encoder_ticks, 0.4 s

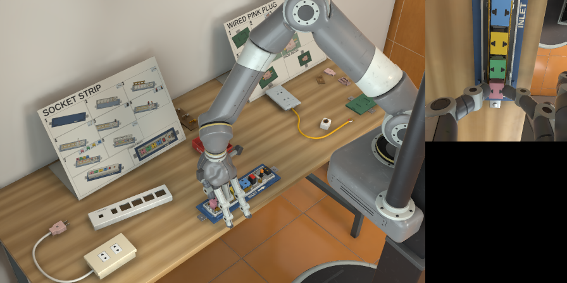R joints -32 43 18 114 -33 31 -124, 378 360 46, -2 1 -100, -100 -8 2, 17, tips 0 -21 175, 30 106 171, 0 19 177, -30 95 176. Torso joints 811. Base. Camera -527 1008 1318, 60 -42 -68, -58 -82 0
1679,2533,2255,3350,1670,2406,638,17,0,-21,175,30,106,171,0,19,177,-30,95,176,811,0,0,2048

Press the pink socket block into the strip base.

1673,2550,2248,3345,1665,2393,647,2,0,4,163,30,108,170,0,-20,155,-30,95,177,810,0,0,2048
